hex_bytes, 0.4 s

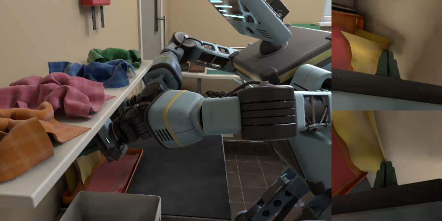R -214 370 890, -88 47 10, -46 -88 6, 2. L -236 373 712, -88 47 11, -47 -88 5, 2. Base. Camera 498, 0 34 94, 100 1 0

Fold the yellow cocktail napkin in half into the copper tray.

8017DA7E3800800800F3F7F57E67D381480A813FFF800800800
